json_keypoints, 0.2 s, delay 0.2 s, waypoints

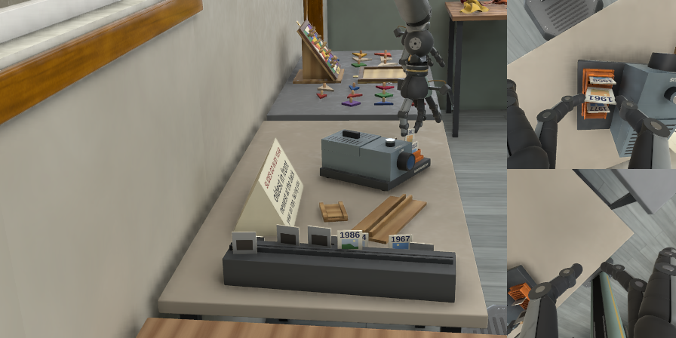R 350 -412 192, 0 0 -100, -72 -70 0, 27, tips 0 -23 145, 23 99 132, 0 21 147, -23 103 129. L 364 -46 116, 5 9 -99, 51 85 10, 44, tips 0 45 144, 23 -103 128, 0 -16 146, -23 -103 128. Base. Camera 428 1895 702, 19 -92 -34, -98 -18 -6
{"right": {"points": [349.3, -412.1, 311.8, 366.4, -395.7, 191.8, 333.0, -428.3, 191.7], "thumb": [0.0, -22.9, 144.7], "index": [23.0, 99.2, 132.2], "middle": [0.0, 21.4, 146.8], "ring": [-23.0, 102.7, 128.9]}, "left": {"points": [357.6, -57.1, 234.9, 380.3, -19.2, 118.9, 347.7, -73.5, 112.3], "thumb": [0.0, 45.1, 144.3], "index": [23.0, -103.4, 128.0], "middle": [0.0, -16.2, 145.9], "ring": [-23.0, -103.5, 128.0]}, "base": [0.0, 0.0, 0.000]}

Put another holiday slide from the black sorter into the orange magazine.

{"right": {"points": [349.7, -412.4, 311.8, 366.8, -395.4, 191.9, 333.2, -428.3, 191.6], "thumb": [0.0, -23.0, 144.6], "index": [23.0, 100.8, 130.3], "middle": [0.0, 22.3, 146.7]}, "left": {"points": [357.9, -54.4, 235.3, 376.6, -22.7, 118.5, 351.8, -64.3, 113.4], "thumb": [0.0, 40.0, 144.4], "index": [23.0, -103.9, 127.9], "middle": [0.0, -9.4, 144.0], "ring": [-23.0, -103.5, 127.9]}, "base": [0.8, 0.2, 0.000]}
